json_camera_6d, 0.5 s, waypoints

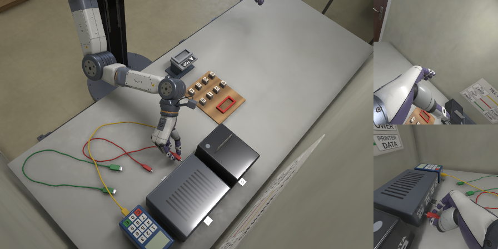R -40 103 1015, 34 77 53, -67 60 -44, 3, tips 16 33 124, 16 56 125, 6 45 63, -11 43 56, -22 42 51. L 188 -413 961, -3 98 -21, -98 -7 -17, 96, tips 15 12 123, 21 -106 124, 4 -106 125, -13 -107 122, -28 -104 102. Camera 978, 13 -49 -86
{"right": {"position": [-0.040, 0.103, 1.015], "rotation": [0.661, 0.205, -0.722, -0.667, 0.601, -0.441], "gripper": 0.003, "thumb": [0.016, 0.033, 0.124], "index": [0.016, 0.056, 0.125], "middle": [0.006, 0.045, 0.063], "ring": [-0.011, 0.043, 0.056], "little": [-0.022, 0.042, 0.051]}, "left": {"position": [0.188, -0.413, 0.961], "rotation": [0.178, -0.202, -0.963, -0.984, -0.068, -0.167], "gripper": 0.096, "thumb": [0.015, 0.012, 0.123], "index": [0.021, -0.106, 0.124], "middle": [0.004, -0.106, 0.125], "ring": [-0.013, -0.107, 0.122], "little": [-0.028, -0.104, 0.102]}}

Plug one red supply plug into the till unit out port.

{"right": {"position": [-0.032, 0.108, 1.014], "rotation": [0.630, 0.267, -0.729, -0.713, 0.571, -0.407], "gripper": 0.000, "thumb": [0.017, 0.042, 0.122], "index": [0.017, 0.048, 0.122], "middle": [0.006, 0.045, 0.063], "ring": [-0.011, 0.043, 0.055], "little": [-0.022, 0.042, 0.051]}, "left": {"position": [0.188, -0.413, 0.961], "rotation": [0.177, -0.202, -0.963, -0.984, -0.068, -0.167], "gripper": 0.096, "thumb": [0.015, 0.012, 0.123], "index": [0.021, -0.106, 0.124], "middle": [0.004, -0.106, 0.125], "ring": [-0.013, -0.107, 0.122], "little": [-0.028, -0.104, 0.102]}}
